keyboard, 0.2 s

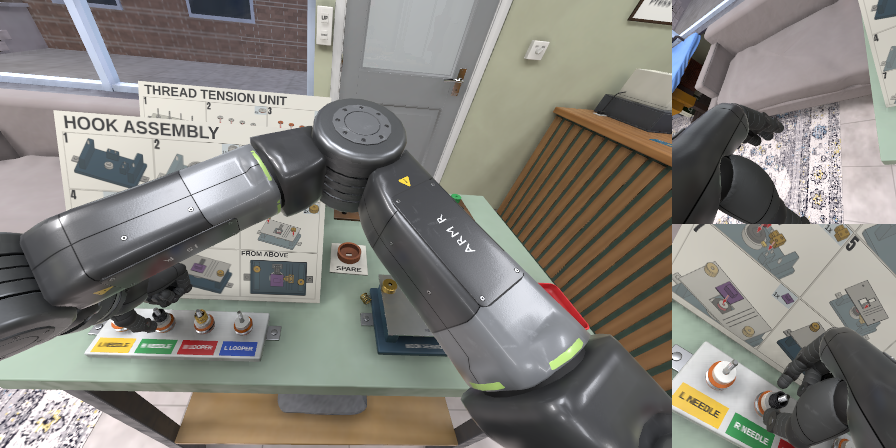R -237 360 199, 0 100 0, -2 0 100, 12, tips 15 28 125, 15 66 125, 7 44 73, -10 40 66, -21 39 59. L -487 102 36, 0 100 0, 48 0 -88, 96, tips 15 12 123, 21 -106 124, 4 -106 125, -13 -107 122, -28 -104 102. Base. Head -29 32. Camera 414, 5 64 76, 100 -8 0

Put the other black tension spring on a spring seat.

R> r7 s1
